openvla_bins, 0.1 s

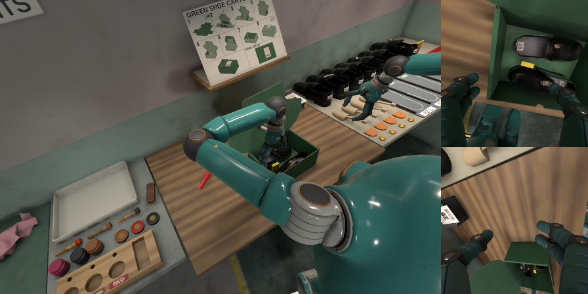R 581 -160 963, -18 54 82, 30 83 -48, 66, tips 0 -42 146, 12 42 146, -12 40 146. L 219 32 890, 14 71 69, 76 -53 38, 110, tips 0 64 146, 12 -63 147, -12 -63 147. Base. Camera 824, -14 -70 -70

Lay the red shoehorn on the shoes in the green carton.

128 128 128 128 128 128 133 128 128 128 128 128 128 128 128 128 113 137 124 130 138 137 193 128 127 128 128 132 128 128 131 128 128 128 128
